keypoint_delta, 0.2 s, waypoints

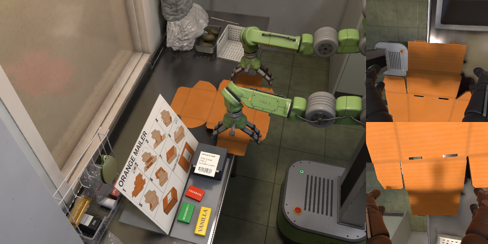R 270 1166 1272, 10 99 -3, -94 11 32, 126, tips 18 -94 133, 18 95 133, -18 95 133, -18 -95 133. L 164 1167 923, 10 99 -3, -96 10 26, 126, tips 18 94 133, 18 -95 133, -18 -94 134, -18 95 133. Base. Camera 1998, -4 75 66, 100 5 0

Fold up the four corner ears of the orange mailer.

R500500499502499502501500499t500499500i500499500m500500500r500500500 L501499501502501499501499497t500500500i500500500m500499499r500499500 B501500500
